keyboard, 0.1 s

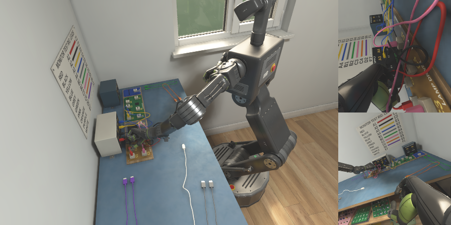R 215 765 1179, -13 50 -86, -99 0 15, 9, tips 18 30 106, 18 64 108, 7 43 74, -10 40 66, -21 39 59. L -293 842 740, -75 50 -42, 52 6 -85, 1, tips 16 -34 107, 18 -56 109, 7 -45 62, -11 -44 56, -22 -42 51. Base. Camera 898, -6 65 76, 100 9 0

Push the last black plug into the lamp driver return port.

L> x1 thumb 0 2 2 index -1 -2 2 little 0 0 -1
